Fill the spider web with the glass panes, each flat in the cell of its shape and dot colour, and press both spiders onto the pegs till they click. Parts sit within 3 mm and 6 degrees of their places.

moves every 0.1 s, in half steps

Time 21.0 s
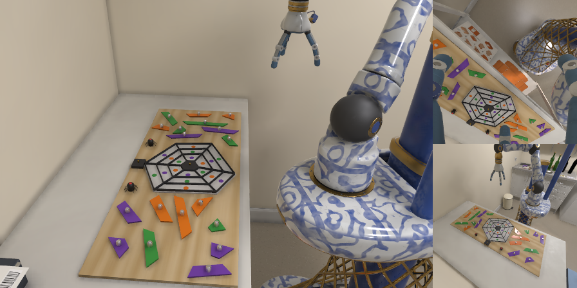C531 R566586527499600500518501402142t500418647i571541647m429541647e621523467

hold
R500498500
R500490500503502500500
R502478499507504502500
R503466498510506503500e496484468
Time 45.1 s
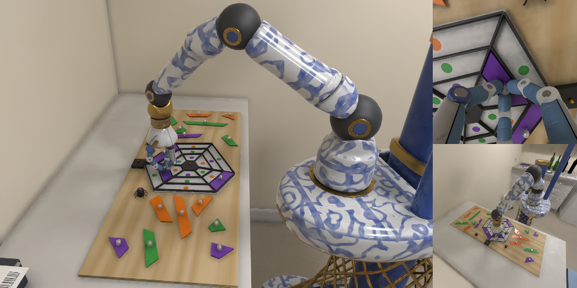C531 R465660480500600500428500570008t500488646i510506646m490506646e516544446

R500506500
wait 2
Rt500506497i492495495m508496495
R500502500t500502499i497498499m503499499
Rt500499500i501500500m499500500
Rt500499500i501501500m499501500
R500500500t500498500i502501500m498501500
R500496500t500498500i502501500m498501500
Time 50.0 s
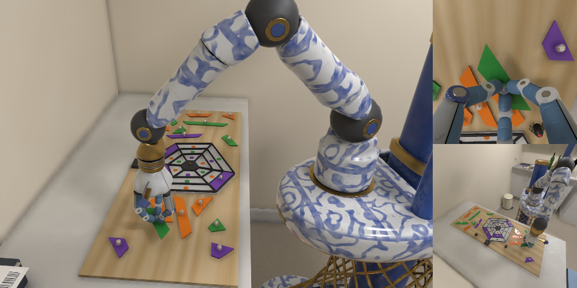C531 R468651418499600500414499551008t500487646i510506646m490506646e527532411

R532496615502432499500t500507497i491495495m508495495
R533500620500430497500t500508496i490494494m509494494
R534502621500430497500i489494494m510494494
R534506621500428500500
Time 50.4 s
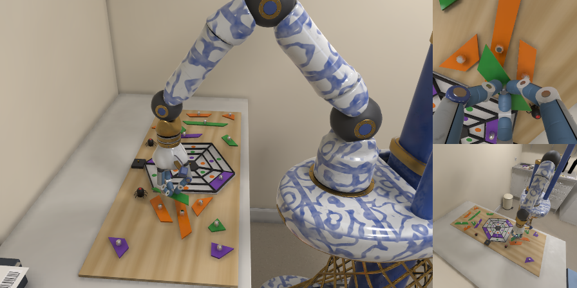C531 R476651444499600500400499500007t500487646i510506646m490506646e529528430

R534508617500430500500m509494495
R530510609500436500500t500508496
R527508594502446499500
R518506561502464499500
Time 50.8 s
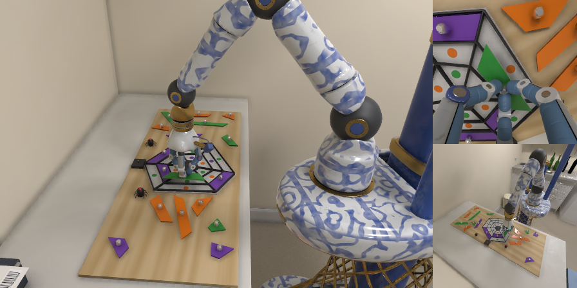C531 R482653467499600500410500457007t500487646i509506646m490506646e531528447

R511504532500480500500
R504502512500492500500t500507497i491495495m508495495
Rt500505498i493496497m506496497
hold
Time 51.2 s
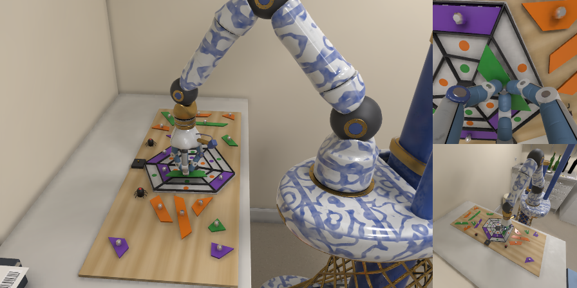C531 R483654469500600500413500451008t500487646i510506647m490506646e532528450

Rt500506497
R500500500i493495496
R499510498500504497500
R499520498502508496500
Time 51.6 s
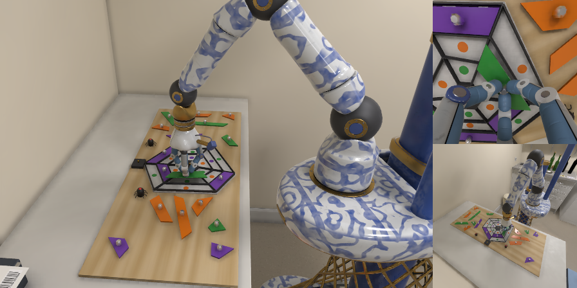C531 R483655469501600500412501453008t500487646i510506647m490506646e531529450

R497524500500506497500
R500522500
R500516500
R502512499
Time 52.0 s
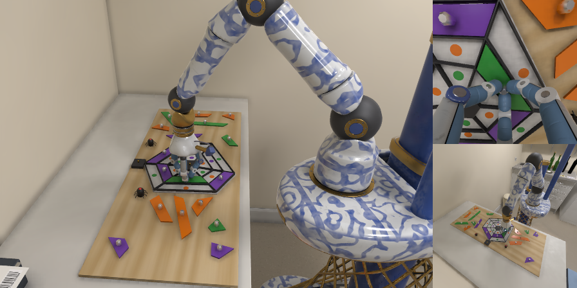C531 R483660469502600500411502455008t500487646i510506647m490506646e528532450

R500506500
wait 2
R500502500t500504498i495497497m505497497
Rt500502499i498499499m502499499
Rt500499500i501500500m499500500
Rt500499500i501501500m499501500
R500500500t500498500i502501500m498501500
R500496500t500498500i502501500m498501500
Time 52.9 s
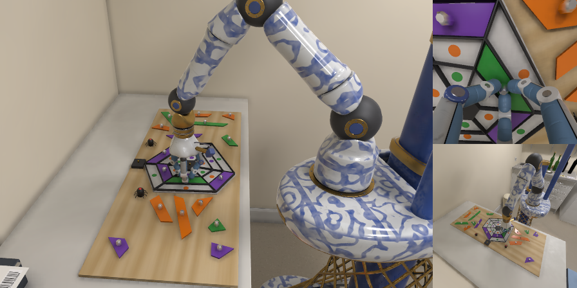C531 R483660469502600500411501455011t500485646i511506647m488506646e527532450

R500490500t500494500i506504500m494503500
R500482500t500491500i510506500m491505500
R496470491500502500500t500493500m492505500
R489464478
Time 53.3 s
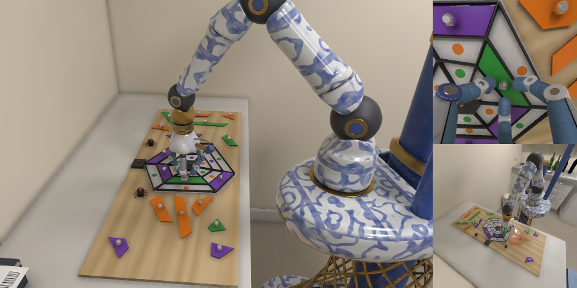C531 R482656468502600500410501456028t500477646i519511647m481510646e529530449

R469466448i502501500
R452476418
R440488395
R434496383
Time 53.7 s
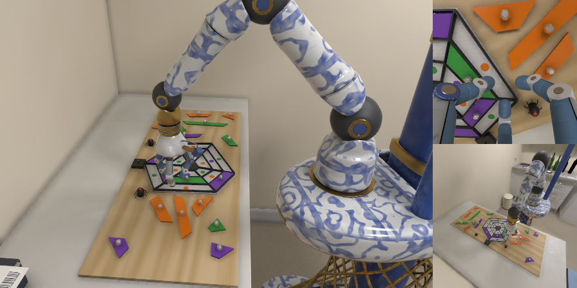C531 R473651452502600500410502456033t500476646i521512647m479512646e527530440

R430502380500502503500
R430504380
R432506381
R432508381500500503500
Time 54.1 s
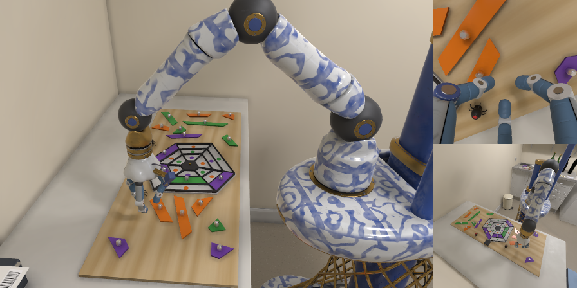C531 R458652425501600500410501457033t500476646i521512647m479512646e520537426

R438508392
R447508407500502503500
R463508440
R480506470
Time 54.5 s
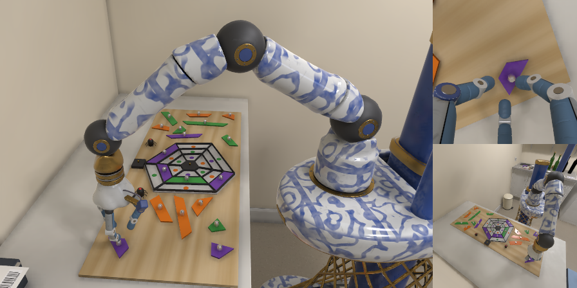C531 R446653405500600501409501458033t500476646i521512647m479512646e514547416

R492502489
hold
hold
R501498502
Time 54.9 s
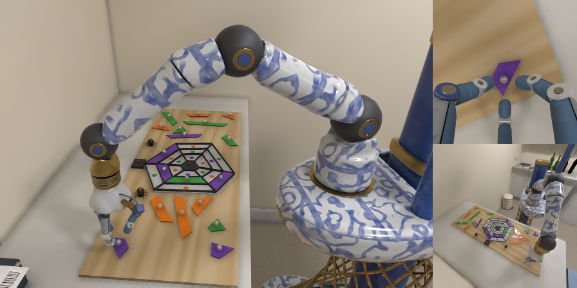C531 R445654404500600500409500458033t500476646i521512647m479512646e514548415

R501500502t500502500i497498500m502499500
R500512503t500505500i496497500m504498500
R500524503i496497500
R498528501t500504500i495497500m504498500e493516490
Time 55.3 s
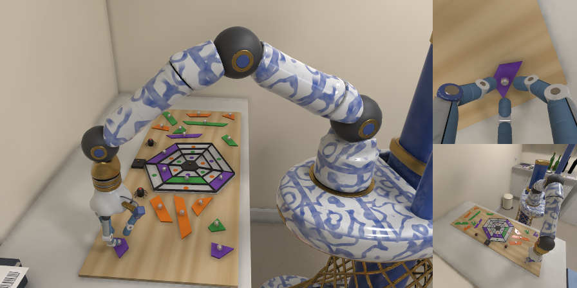C531 R445656404500600500409500458025t500480646i518510647m482511646e513550415

R500526500t500504500i495498500m504498500
R502520499t500504500i495498500m504498500
R500512500t500504500i495497500m504497500
Rt500504500i495497500m504497500
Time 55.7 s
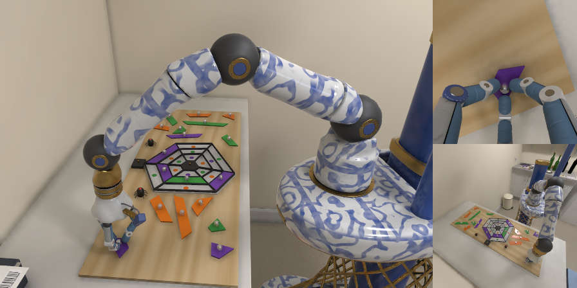C531 R445661404500600500409500458015t500484646i513508647m486508647e512552414

Rt500504500i495497500m504497500
Rt500505500i495497499m504498500
Rt500499500i499499499m505498500
Rt500502498i495497497m503498498
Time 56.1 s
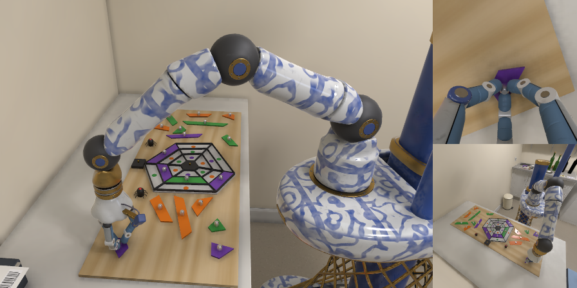C531 R445661404500600500409500457010t500486647i511506648m489506648e512552414

R500490500t500506497i491495495m507496496
R501478502t500508497i490494495m507496495
R504466509500496500500t500507497i491495495
R511458522500492500500
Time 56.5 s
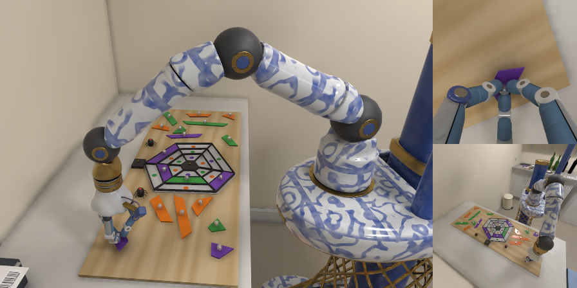C531 R446656405499600500410500456008t500487646i509506647m489506646e513549415

R527462550500480500500
R541472579500470500500m508496496
R552484598499462498500
R557494607500456497500t500507497i490494495m509495495
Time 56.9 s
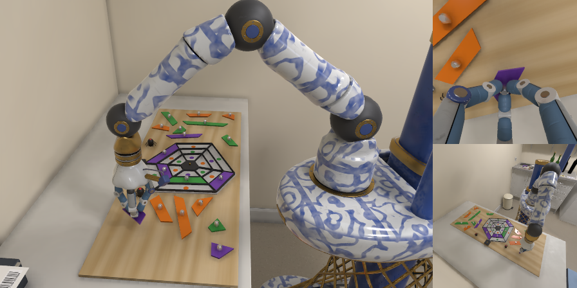C531 R455651423499600500424499435008t500487646i509506647m489506646e519539425

R558500613502454499500t500508496i489493493m511494494
R558500613502456499500
R560502612500456497500
R560504612499454498500
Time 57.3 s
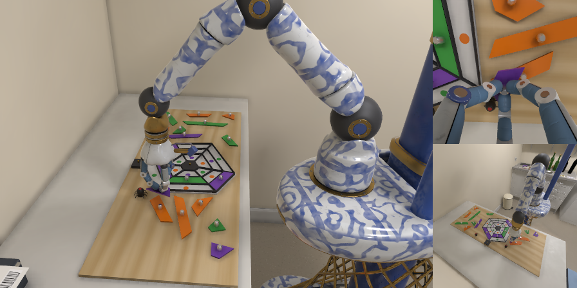C531 R468651448499600500450500413008t500488646i509506647m489506646e526532441

R557506612500454500500
R556508610502456499500
R552508601502460499500
R547508587500466500500
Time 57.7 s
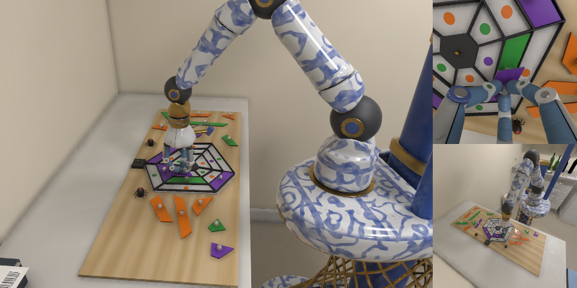C531 R480653472499600500480500402008t500488646i509506647m489506646e533529456

R531506559500476500500
R516504528502488499500
R504502509502496499500t500507497i491494495m509495495
Rt500506497i492495496m508496496
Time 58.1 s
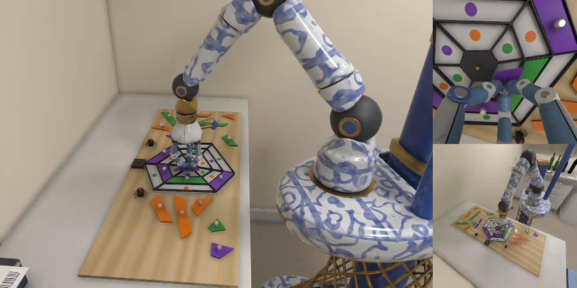C531 R484654478499600500489500401008t500488646i509506647m489506646e535530461

hold
hold
R500508500
R500518500
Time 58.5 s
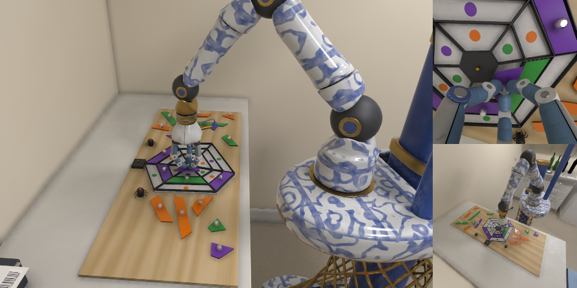C531 R484655478499600500488500401008t500488646i510506647m489506646e535530462

R500524500
R500522500
R500518500
R500512500
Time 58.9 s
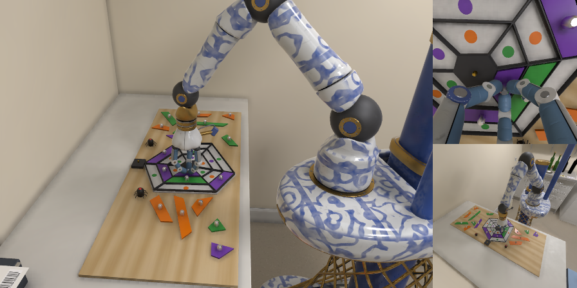C531 R484660478499600500488500401008t500488646i510506647m489506646e532533463

hold
hold
hold
R500502500t500503499i496497498m504498498
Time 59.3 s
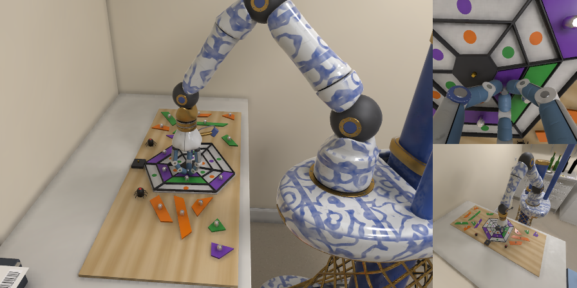C531 R484660478499600500488500401008t500487646i510506647m489506646e532533463

Rt500499500i499500500m501500500
Ri501501500m499501500
Rt500498500i502501500m499501500
R500500500t500498500m498501500
R500496500t500497500i502501500m497501500
R500488500t500492500i509505500m493504500
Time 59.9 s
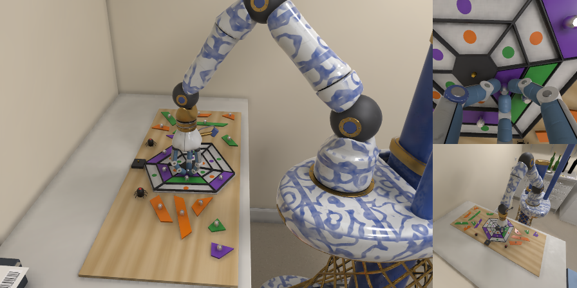C531 R484660478499600500488500401014t500484647i512507647m487507647e532533463

R502482499t500491500i510506500m492505500
R505472489i508505499
R509464476t500497500
R523466443
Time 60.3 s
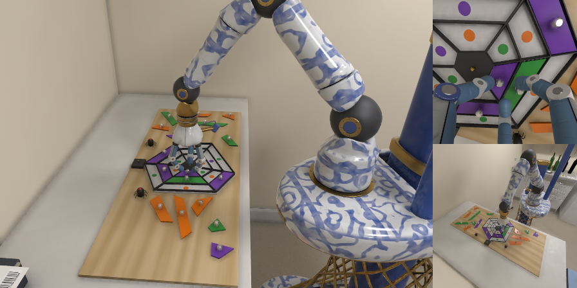C531 R485654475499600500488500401032t500476647i521512647m479512647e535529460

R535476410500498500500i501500500
R543488386
R547500374499498498500
R549506370499498498500
